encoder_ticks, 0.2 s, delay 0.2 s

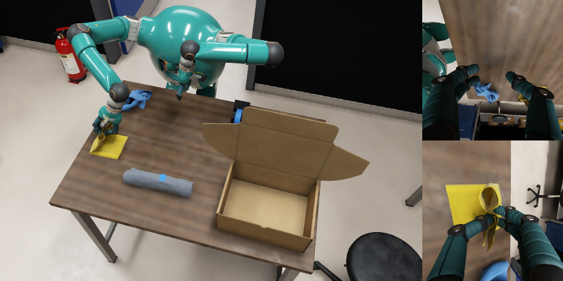R joints 146 48 -112 87 -82 87 -31, 601 -167 82, 21 -41 -89, 0 -91 41, 0, tips 0 -4 141, 12 10 146, -12 9 144. L joints 146 77 -84 122 -52 82 76, 378 107 173, -4 -20 -98, 100 -1 -4, 47, tips 0 32 146, 12 -31 147, -12 -31 147. Torso joints 351. Base. Camera 1321 470 1184, -58 -15 -80, -25 97 1
3705,2597,776,3036,1116,3034,1695,0,0,-4,141,12,10,146,-12,9,144,3715,2921,1096,3432,1454,2983,2909,47,0,32,146,12,-31,147,-12,-31,147,351,0,0,2048

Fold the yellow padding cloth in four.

3693,2523,757,3008,1095,3063,1725,0,0,12,132,12,-7,138,-12,-6,137,3714,2921,1096,3432,1454,2983,2909,47,0,33,146,12,-31,147,-12,-32,147,351,0,0,2048
